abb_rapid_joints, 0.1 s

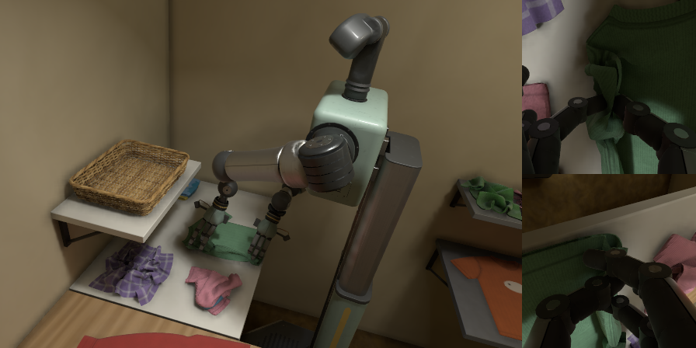R joints -17 33 -39 109 -30 -34 -17, 257 -28 834, 18 57 -81, -13 82 55, 0, tips 0 5 139, 23 -12 140, 0 14 150, -23 -11 140. L joints 62 -17 -119 49 -77 -26 -107, 464 -8 846, 19 38 -91, -2 -92 -39, 2, tips 0 11 143, 23 -77 145, 0 -8 145, -23 -77 145. Torso joints 933. Base. Camera 49 944 1833, 20 -82 -53, -94 -31 13
T_ROB_R: MoveAbsJ [-17.1,33.1,-39.1,109.0,-30.0,-33.9,-16.6], vmax, fine, tool0;
T_ROB_R: g_MoveTo 0.0;
T_ROB_R: Set_thumb [0.0,5.2,138.8];
T_ROB_R: Set_index [23.0,-12.2,139.6];
T_ROB_R: Set_middle [0.0,13.6,150.0];
T_ROB_R: Set_ring [-23.0,-10.7,139.9];
T_ROB_L: MoveAbsJ [61.9,-17.2,-119.0,49.4,-76.9,-25.7,-106.6], vmax, fine, tool0;
T_ROB_L: g_MoveTo 1.7;
T_ROB_L: Set_thumb [0.0,11.2,143.4];
T_ROB_L: Set_index [23.0,-77.2,145.3];
T_ROB_L: Set_middle [0.0,-8.3,144.9];
T_ROB_L: Set_ring [-23.0,-77.4,145.3];
Set_torso [933.5];
Set_base [0.0,0.0,0.0];

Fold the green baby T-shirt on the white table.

T_ROB_R: MoveAbsJ [-17.1,33.8,-38.4,107.7,-31.3,-29.9,-16.1], vmax, fine, tool0;
T_ROB_R: g_MoveTo 0.6;
T_ROB_R: Set_thumb [0.0,19.8,129.0];
T_ROB_R: Set_index [23.0,-12.4,139.3];
T_ROB_R: Set_middle [0.0,-13.5,138.0];
T_ROB_R: Set_ring [-23.0,-11.1,139.5];
T_ROB_L: MoveAbsJ [60.9,-19.6,-120.3,45.1,-76.7,-24.9,-109.5], vmax, fine, tool0;
T_ROB_L: g_MoveTo 0.5;
T_ROB_L: Set_thumb [0.0,2.1,139.5];
T_ROB_L: Set_index [23.0,-76.7,145.1];
T_ROB_L: Set_middle [0.0,7.0,137.4];
T_ROB_L: Set_ring [-23.0,-76.8,144.9];
Set_base [0.0,-0.1,0.0];
